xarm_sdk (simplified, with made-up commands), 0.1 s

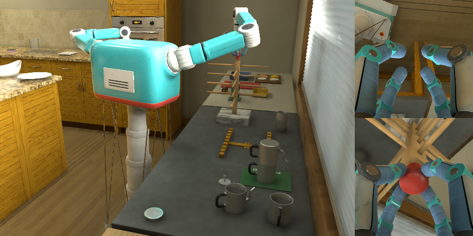R 462 -363 392, 0 0 -100, 98 18 0, 27, tips 0 -20 123, 21 0 123, 0 21 123, -20 0 123. L 347 360 271, 1 0 -100, 41 91 0, 29, tips 0 21 123, 21 0 123, 0 -21 123, -21 0 124. Base. Camera -1294 -1087 664, 79 51 -33, 54 -84 0
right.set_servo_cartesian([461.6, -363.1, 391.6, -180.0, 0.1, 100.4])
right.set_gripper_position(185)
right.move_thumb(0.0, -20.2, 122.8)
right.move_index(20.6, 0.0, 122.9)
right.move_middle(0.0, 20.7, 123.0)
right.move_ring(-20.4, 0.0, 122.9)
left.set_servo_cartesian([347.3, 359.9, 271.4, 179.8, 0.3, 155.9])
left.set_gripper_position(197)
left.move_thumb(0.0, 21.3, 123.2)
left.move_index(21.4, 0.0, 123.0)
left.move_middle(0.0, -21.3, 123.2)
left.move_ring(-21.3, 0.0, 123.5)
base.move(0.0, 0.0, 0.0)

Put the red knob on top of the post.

right.set_servo_cartesian([461.5, -362.9, 386.3, -180.0, 0.1, 100.4])
right.set_gripper_position(84)
right.move_thumb(0.0, -9.3, 117.7)
right.move_index(5.6, -1.0, 115.9)
right.move_middle(0.0, 2.8, 114.1)
right.move_ring(-5.5, -1.0, 116.0)
left.set_servo_cartesian([347.1, 360.0, 271.4, 179.9, 0.3, 155.9])
left.set_gripper_position(195)
left.move_thumb(0.0, 20.9, 123.4)
left.move_index(21.5, 0.0, 123.0)
left.move_middle(0.0, -21.4, 123.2)
base.move(-0.1, 0.0, 0.0)
